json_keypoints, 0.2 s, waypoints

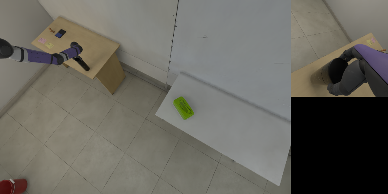R 213 -356 210, -12 -6 -99, 90 41 -13, 59, tips 16 8 123, 25 83 123, 6 82 123, -8 29 64, -17 31 57. Base. Camera -1037 -20 1440, 25 -25 -94, -85 -52 -8
{"arm": {"points": [226.9, -348.4, 328.6, 176.9, -372.0, 215.0, 248.5, -339.8, 204.4], "thumb": [15.8, 8.3, 122.9], "index": [24.7, 82.9, 122.8], "middle": [5.8, 82.2, 123.5], "ring": [-7.5, 28.9, 63.8], "little": [-17.2, 31.1, 56.7]}, "base": [0.0, 0.0, 0.000]}

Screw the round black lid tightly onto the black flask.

{"arm": {"points": [224.1, -346.7, 332.7, 189.6, -378.9, 217.8, 236.3, -335.7, 209.6], "thumb": [17.4, 41.5, 114.8], "index": [22.4, 63.4, 121.1], "middle": [5.8, 62.9, 119.1], "ring": [-7.7, 29.0, 62.5], "little": [-16.7, 31.2, 57.3]}}
